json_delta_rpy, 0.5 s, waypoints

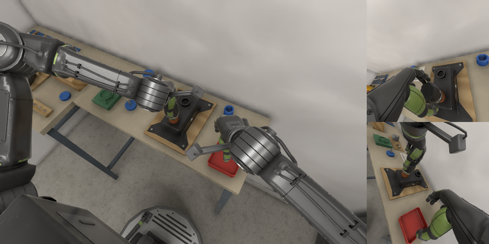R 435 -114 156, 1 0 -100, 82 57 0, 76, tips 15 1 125, 24 93 126, 6 92 125, -10 40 66, -21 39 59. L 481 92 141, 0 0 -100, -85 -53 0, 61, tips 15 -9 124, 24 -85 126, 6 -85 125, -10 -41 65, -22 -40 58. Base. Camera 200 -170 664, 41 32 -85, 50 -86 -8

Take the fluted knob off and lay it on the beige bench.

{"right": {"position": {"x": -0.4, "y": 0.4, "z": 0.2}, "rotation": {"roll": -0.1, "pitch": 0.0, "yaw": 0.0}, "thumb": {"thumb_x": 0.1, "thumb_y": -0.3, "thumb_z": 0.2}, "index": {"index_x": 0.0, "index_y": 0.2, "index_z": 0.0}, "middle": {"middle_x": 0.0, "middle_y": 0.1, "middle_z": 0.0}, "ring": {"ring_x": -0.1, "ring_y": 0.1, "ring_z": -0.2}, "little": {"little_x": 0.2, "little_y": 0.0, "little_z": -0.1}}, "left": {"position": {"x": -0.8, "y": 0.5, "z": 1.0}, "rotation": {"roll": -0.3, "pitch": 0.1, "yaw": -59.4}, "grip": 0.63, "thumb": {"thumb_x": 0.2, "thumb_y": -0.3, "thumb_z": 0.0}, "index": {"index_x": 0.0, "index_y": 0.2, "index_z": 0.0}, "middle": {"middle_x": 0.0, "middle_y": 0.1, "middle_z": 0.0}, "ring": {"ring_x": 0.0, "ring_y": 0.5, "ring_z": 0.5}, "little": {"little_x": 0.0, "little_y": 1.0, "little_z": 1.0}}}
